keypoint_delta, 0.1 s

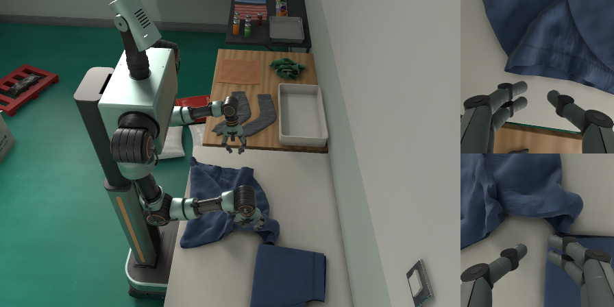R 90 1191 700, 13 98 16, 99 -12 -8, 26, tips 0 -22 145, 12 21 146, -12 21 146. L 36 1209 1109, 11 98 -18, -99 12 4, 26, tips 0 22 145, 12 -21 147, -12 -21 147. Base. Camera 1336, 1 74 67, 100 -1 0

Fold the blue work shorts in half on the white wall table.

R499500501495500499504498499i500500500m500500500 L499500501495500499504499499t500501500i500500500m500500500 B500500500
